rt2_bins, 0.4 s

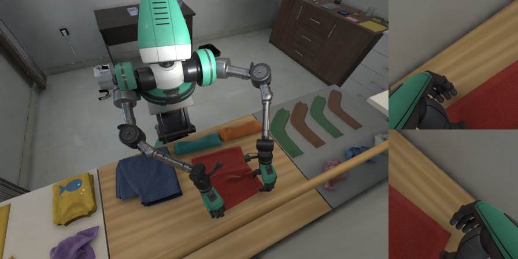R 674 47 859, 1 9 -100, 96 28 3, 49, tips 15 15 125, 21 79 125, 4 78 125, -12 79 122, -28 81 109. L 643 285 859, -7 -10 -99, -99 -10 8, 48, tips 15 -15 124, 21 -78 125, 4 -79 126, -12 -79 121, -28 -81 110. Base. Camera 862 -130 1738, -57 20 -80, 32 95 1

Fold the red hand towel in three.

0 136 142 111 128 136 100 125 128 128 128 128 128 128 128 128 128 128 128 128 128 128 128 135 135 112 128 118 131 127 128 128 128 128 128 128 128 128 128 128 128 128 128 128 128 128 128 128
